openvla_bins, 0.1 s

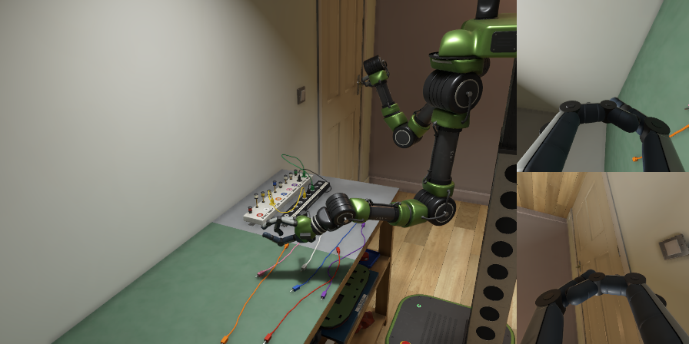R 557 -436 2011, -12 18 98, -99 3 -13, 0, tips 0 -17 145, 12 -21 97, -12 20 147. L 27 181 1246, -100 3 9, 7 89 46, 0, tips 0 17 145, 12 21 97, -12 -20 147. Base. Camera 1624, -7 -92 -39

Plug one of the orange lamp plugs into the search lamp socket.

128 128 128 128 128 128 0 128 128 128 128 128 128 128 128 128 123 133 118 137 118 123 0 128 128 128 128 128 128 128 128 128 128 128 128
